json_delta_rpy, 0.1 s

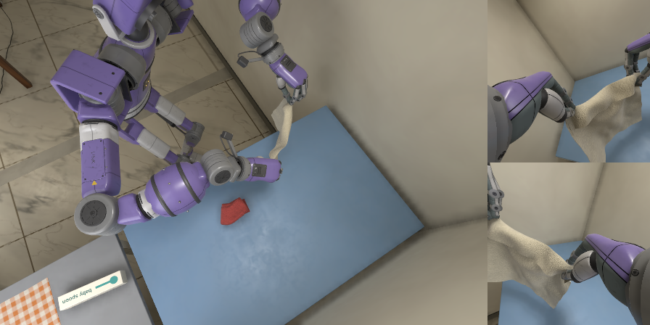R 551 -168 1008, 12 44 -89, 98 9 18, 0, tips 16 38 125, 21 52 126, 4 49 126, -12 47 122. L 550 20 1087, 23 -10 -97, -93 25 -25, 0, tips 15 -40 123, 21 -49 124, 4 -51 125, -13 -47 121. Base. Camera 560 -478 1785, -11 35 -93, 95 32 1

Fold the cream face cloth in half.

{"right": {"position": {"x": -0.8, "y": -5.5, "z": 5.1}, "rotation": {"roll": -5.7, "pitch": -1.4, "yaw": -0.4}}, "left": {"position": {"x": -1.6, "y": 0.4, "z": -11.6}, "rotation": {"roll": 0.9, "pitch": 1.1, "yaw": 4.1}}}
